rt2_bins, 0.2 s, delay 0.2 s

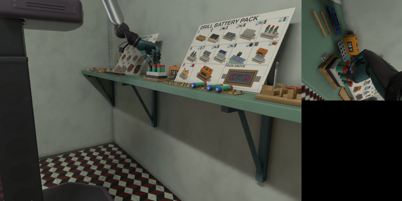R 524 37 880, 13 -62 -78, 99 17 3, 13, tips 16 27 124, 15 67 126, 7 43 74, -10 41 65, -22 39 59. Base. Camera -66 -871 907, 52 83 -19, 85 -53 0

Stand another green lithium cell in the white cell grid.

0 122 108 134 149 113 107 221 128 128 128 128 128 128 128 128 128 128 128 128 128 128 128 128 128 128
